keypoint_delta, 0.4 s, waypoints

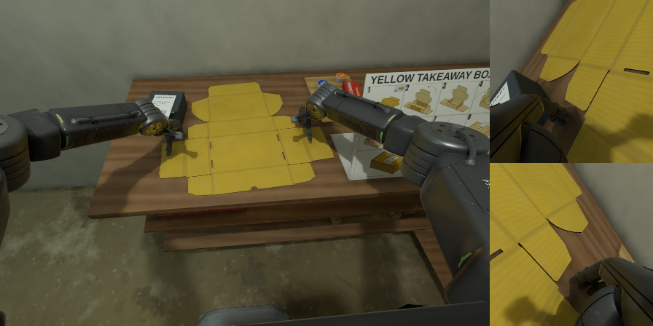R 209 571 569, 17 98 -6, -14 9 99, 81, tips 13 -10 103, 18 89 104, 3 90 105, -11 90 102, -24 88 86. L -230 572 505, -11 99 -7, -19 -9 -98, 81, tips 13 11 103, 20 -89 104, 5 -90 105, -8 -33 56, -17 -32 51. Base. Head -5 53. Camera 1417, 0 80 59, 100 0 0

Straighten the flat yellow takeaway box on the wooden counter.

R494512489500501500500500500t500500500 L509512491501500501501499501t500500500i500500500r500500500l500500500 B500500500
